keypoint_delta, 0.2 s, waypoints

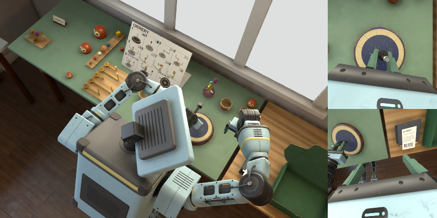R 370 1334 563, -1 100 -1, 83 0 -56, 110. L 216 1541 743, 35 89 29, 64 0 -77, 24. Base. Camera 1635, 2 88 47, 100 -2 0

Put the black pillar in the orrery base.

R499500499502499502502499502 L501531500485499518515500482 B500500500
